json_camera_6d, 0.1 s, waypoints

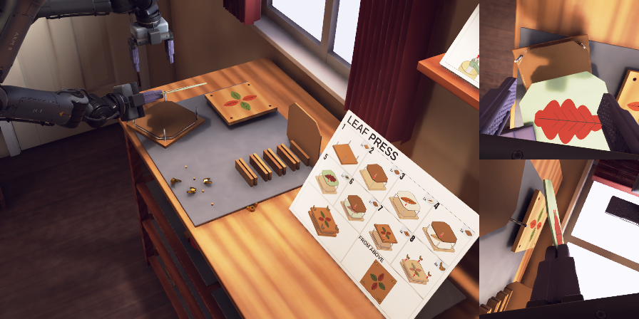R -233 -181 1539, 66 -27 70, -22 -96 -17, 1. L -250 -283 1588, -1 76 65, 88 -30 37, 94. Base. Camera 1024, 1 -76 -65
{"right": {"position": [-0.233, -0.181, 1.539], "rotation": [-0.721, 0.040, 0.692, -0.218, -0.961, -0.171], "gripper": 0.001}, "left": {"position": [-0.250, -0.283, 1.588], "rotation": [-0.474, -0.573, 0.668, 0.880, -0.301, 0.366], "gripper": 0.094}, "base": [0.000, 0.000, 0.000]}

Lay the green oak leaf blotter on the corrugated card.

{"right": {"position": [-0.248, -0.170, 1.549], "rotation": [-0.748, -0.120, 0.653, -0.127, -0.939, -0.319], "gripper": 0.000}, "left": {"position": [-0.250, -0.283, 1.588], "rotation": [-0.468, -0.574, 0.672, 0.884, -0.299, 0.360], "gripper": 0.094}, "base": [0.000, 0.000, 0.000]}
